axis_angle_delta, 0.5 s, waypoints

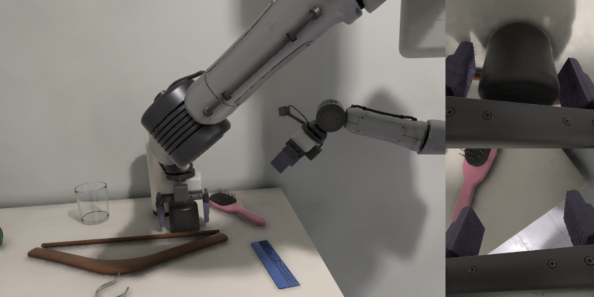R 458 -158 112, 64 27 -72, 27 -96 -12, 94. L 566 120 31, 0 0 -100, -70 -71 0, 94. Camera -80 694 408, 64 -73 -24, -76 -65 -6

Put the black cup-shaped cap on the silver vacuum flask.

right position: 0.0 0.0 -0.1
left position: 0.0 0.0 -0.4; rotation: 0.34 -0.84 -0.43 0.2; gripper: 5.9
